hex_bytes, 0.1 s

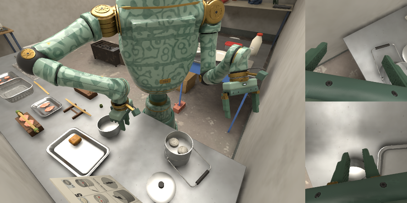R -138 547 465, 0 100 0, -40 0 -92, 26. L 331 430 422, 14 82 -55, -97 1 -23, 110. Base. Camera 699, -2 66 75, 100 2 0

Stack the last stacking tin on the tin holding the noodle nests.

6CF8118127FD80977CC3A800800800800800800000800800800
